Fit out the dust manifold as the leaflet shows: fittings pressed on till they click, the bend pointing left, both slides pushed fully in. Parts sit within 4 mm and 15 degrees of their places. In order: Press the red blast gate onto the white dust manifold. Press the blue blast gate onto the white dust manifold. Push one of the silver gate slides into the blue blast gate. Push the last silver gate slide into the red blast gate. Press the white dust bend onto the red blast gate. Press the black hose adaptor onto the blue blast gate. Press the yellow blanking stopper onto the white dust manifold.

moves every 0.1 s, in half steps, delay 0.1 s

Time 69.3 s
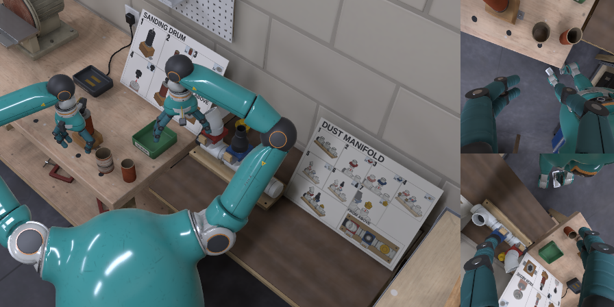C550 R475786508500600500403500477126t500425646i512574647m488574647e539756485 L395812512500600500593500464055t500537646i512465646m488464647e333770472

B498498534
B499499527
B499500519
B499500511
hold
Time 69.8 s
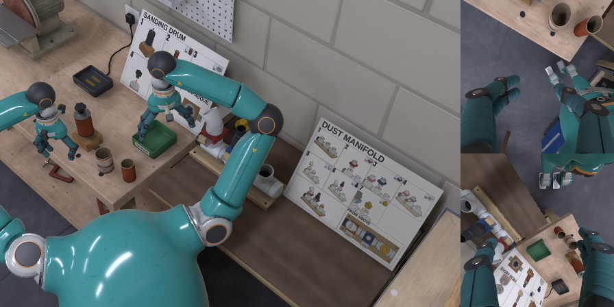C550 R466786510500600500406500467126t500425646i512574647m488574647e533756493 L386812506500600500597500474055t500537646i512465646m488464647e329770461

hold
hold
hold
hold
hold
R515506517500502500500t500502500i500498500m500498500
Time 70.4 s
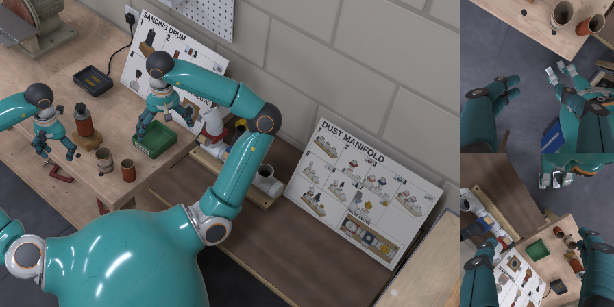C550 R466786510500600500406500467126t500425646i512574647m488574647e533756493 L386812506500600500597500475055t500537646i512465646m488464647e329770461

R529512537t500511500i500489500m500489500
R544516556500504500500t500512500i500488500m500488500
R553520570500506500500t500511499i500489499m500489499
R559522578500506500500t500508499i500490499m500490499
R563524582500506500500t500506500i500489500m500489500
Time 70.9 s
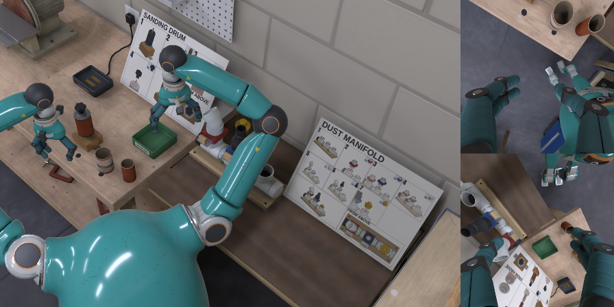C550 R476790524500600500405500470105t500438646i512560647m488560647e540762496 L386812506500600500597500475055t500537646i512465646m488464647e329770461

R563524582500506500500t500506500i500488500m500488500e523532519
R563524582500506500500t500506500i500487500m500487500
R565524584502506500500t500507500i500488500m500488500
R563524582502506500500t500508500i500488500m500488500
R563526582502506500500t500508500i500488500m500488500
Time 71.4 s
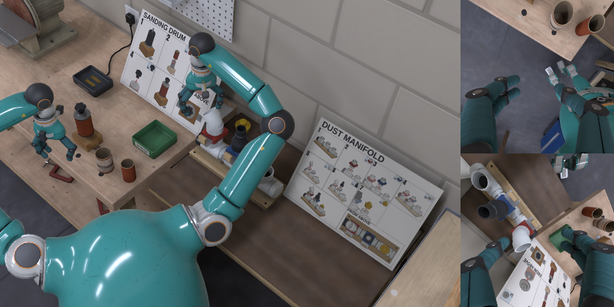C550 R494796547499600500403499475078t500448646i512543647m488543647e544769500 L386812506500600500597500475055t500537646i512465646m488464647e329770461

R563526582502506500500t500509500i500495500m500495500
R565528582500506500500t500509500i500495500m500495500
R563530580500506500500t500509500i500497500m500497500
R565536576502506500500t500503500i500499500m500499500e483516527
R565544572502506500500t500508499i500492499m500492499e483520529
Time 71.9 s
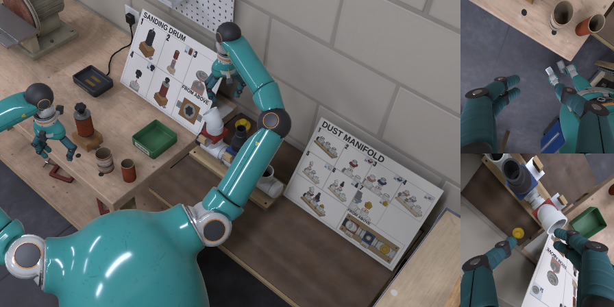C550 R511804569498600499402498481056t500460646i512533647m488533647e540772506 L386812506500600500597500475055t500537646i512465646m488464647e329770461

R560558560502508500500t500503500i500499500m500499500e493524524
R556572544502508500500t500505500
R547586528502506500500t500509499i500495499m500495499
R537594521502506500500t500502500i500501500m500501500
R525600521500506500500
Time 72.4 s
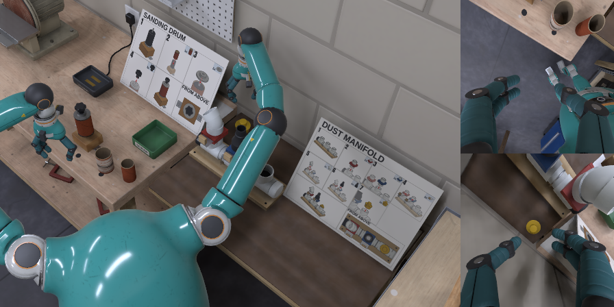C550 R526823582497600499401497488043t500469645i512529646m488529646e542779510 L386812506500600500597500475055t500537646i512465646m488464647e329770461

R513600526500506502500
R503586532502506500500
R497566534502504500500
R495546528
R497530520500502500500
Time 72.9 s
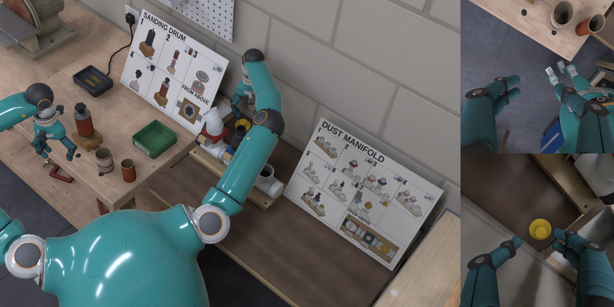C550 R528846590497600499400497492047t500467645i512531646m488531646e537785516 L386812506500600500597500475055t500537646i512465646m488464647e329770461

R498514510
R500504502
hold
hold
hold
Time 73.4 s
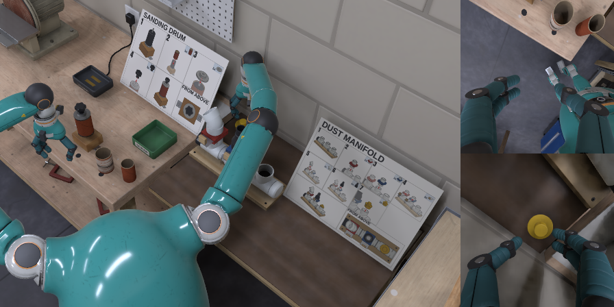C550 R528849592497600499400497493047t500467645i512532646m488532646e536786518 L386812506500600500597500475055t500537646i512465646m488464647e329770461

R492508496
R486516493502500502500
R488528494
R496538498
R500538500
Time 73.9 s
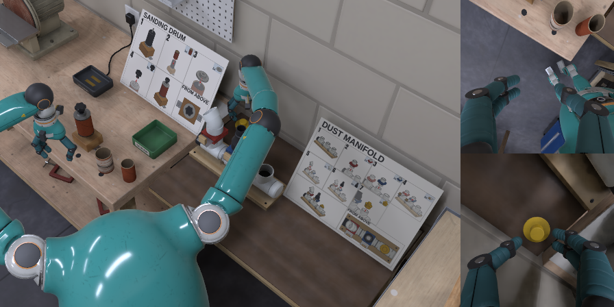C550 R526854591496600500400496493047t500467645i512532646m488532646e537787517 L386812506500600500597500475055t500537646i512465646m488464647e329770461

R500528500e504512504
R500514500e504510502
hold
hold
hold
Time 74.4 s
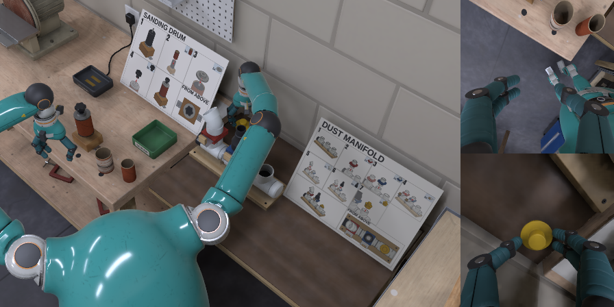C550 R526859591496600500400496493047t500467645i512532646m488532646e538788517 L386812506500600500597500475055t500537646i512465646m488464647e329770461

Rt500504500i500496500m500496500
Rt500505500
Ri500495500m500495500
Rt500505500i500496500m500496500
Rt500505500i500496500m500496500
Rt500505500i500496500m500496500
Rt500505500i500496500m500496500
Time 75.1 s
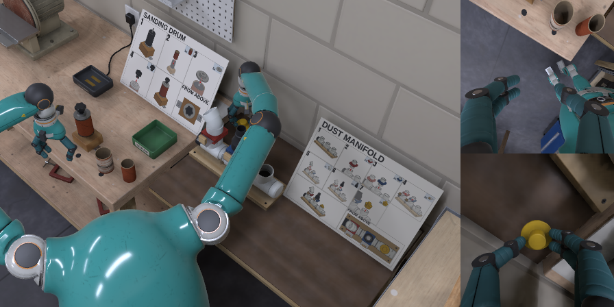C550 R526859591496600500400496493035t500474645i512526646m488526646e538788517 L386812506500600500597500475055t500537646i512465646m488464647e329770461

Rt500505500i500496500m500496500
Rt500505500i500496500m500496500
Rt500505500i500496500m500496500
Rt500505500i500496500m500496500
Rt500499500i500501500m500496500
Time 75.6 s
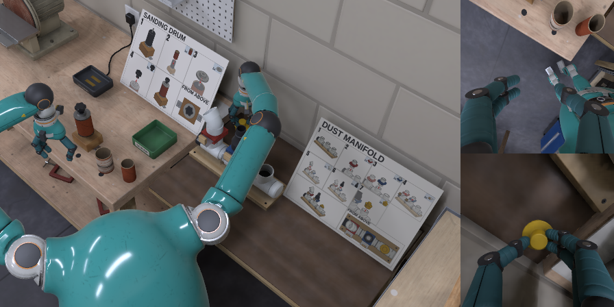C550 R526859591496600500400496493022t500481646i512521647m488520646e538788517 L386812506500600500597500475055t500537646i512465646m488464647e329770461

Rt500499500i500501500m500496500
Rt500507498i500495499m500496499
Rt500520492i500486496m500489496
Rt500522491i500484495m500487495
R500498498t500522490i500484494m500485494
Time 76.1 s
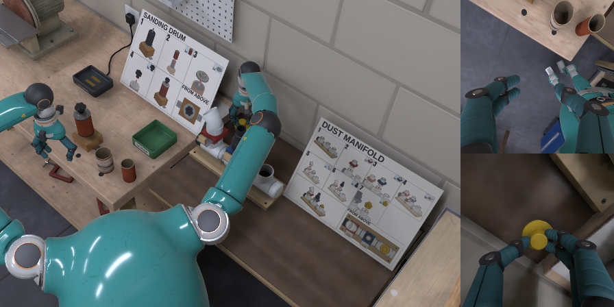C550 R526858591496600500400496493018t500483645i512519646m488517646e538788517 L386812506500600500597500475055t500537646i512465646m488464647e329770461

R502480494t500522489i500482493m500484493
R508458488502500498500t500521490
R517442469506500498500
R528438447508500498500
R537442429510500496500
